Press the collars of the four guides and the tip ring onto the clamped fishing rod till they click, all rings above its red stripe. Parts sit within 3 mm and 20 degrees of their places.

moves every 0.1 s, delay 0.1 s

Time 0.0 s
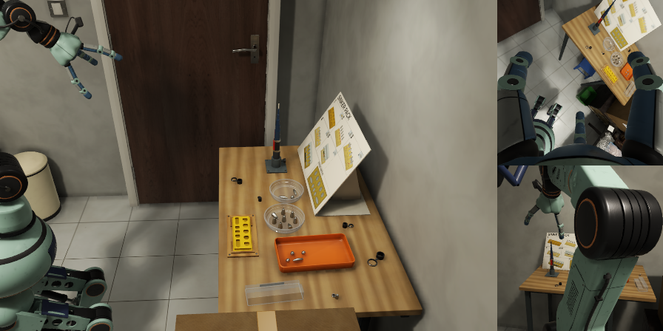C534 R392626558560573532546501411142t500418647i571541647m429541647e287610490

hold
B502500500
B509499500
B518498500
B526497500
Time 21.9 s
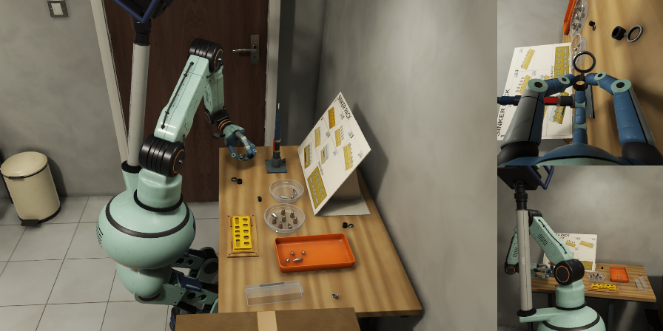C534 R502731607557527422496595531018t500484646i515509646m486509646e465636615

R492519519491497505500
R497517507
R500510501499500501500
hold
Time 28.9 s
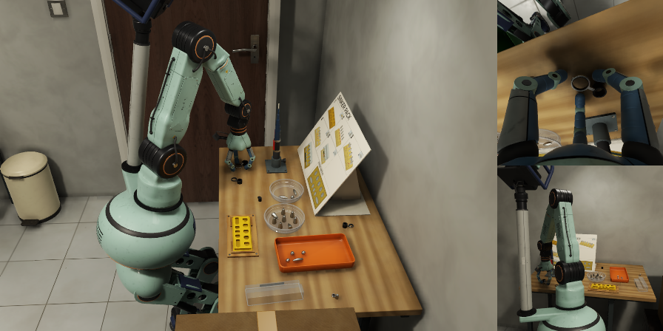C534 R493743605500600500570500571044t500470646i526515647m474515647e462607568

R499501500t500504500i495498500
Rt500504500i496497500m505497500
Rt500504500i496497500m505497500
Rt500504500i496497500m505497500
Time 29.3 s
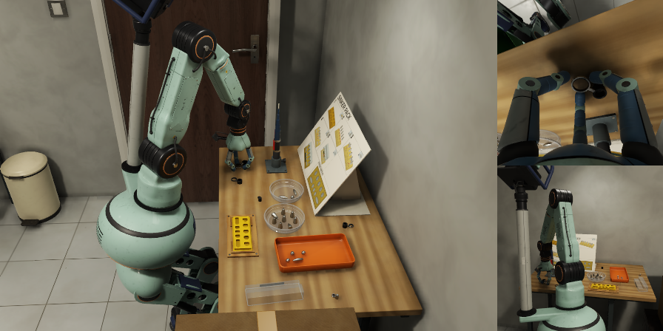C534 R493743605500600500570500571034t500474646i521513647m479512647e462608568

Rt500504501i495497500m505497500
Rt500504501i499500500m501500500
R500496500t500502499i496498498m505498498
R500491500t500505497i491495495m510495495
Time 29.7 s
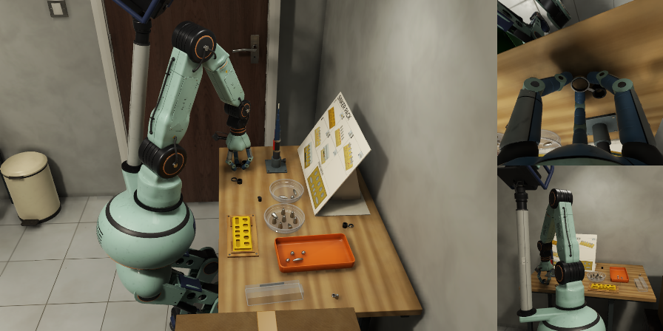C534 R493743605500600500570500571026t500478647i518510648m483510648e462607568

R500488500t500509495i486492492m514492492
R500488500
R500492500i489494495m510494495
R500497500t500503499i496498499
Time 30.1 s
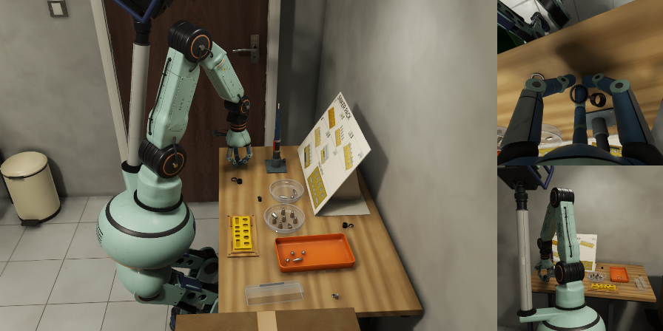C534 R493739605501600500570500571005t500486643i508505641m493504642e459606564

hold
Rt500501500i499500500m501500500
Rt500497502i503502503m497502503
R499501500495499495500
